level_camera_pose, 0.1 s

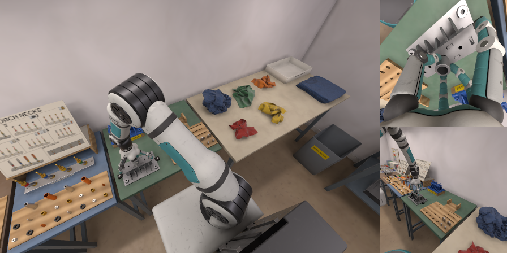R -318 826 400, 0 100 0, -49 0 87, 26, tips 0 -21 147, 90 -29 145, 12 16 147, -13 17 147, -89 -29 145. Base. Camera 1733, 0 79 62, 100 0 0
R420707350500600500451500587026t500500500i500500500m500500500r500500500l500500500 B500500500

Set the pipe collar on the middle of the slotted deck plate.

R420709350500600500451500587011t500510495i501499500m496494497r504491495l499499500
